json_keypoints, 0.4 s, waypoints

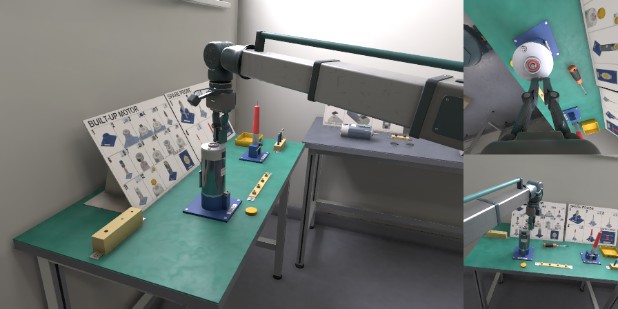R 801 -346 211, 0 0 -100, 91 -40 0, 8. Base. Camera 452 498 500, 33 -88 -35, -93 -35 2
{"arm": {"points": [801.5, -345.7, 331.0, 788.4, -340.0, 211.0, 814.4, -351.5, 211.0]}, "base": [0.0, 0.0, 0.000]}

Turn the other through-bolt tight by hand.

{"arm": {"points": [803.6, -346.0, 331.0, 787.8, -342.2, 211.0, 819.4, -350.0, 211.1]}}
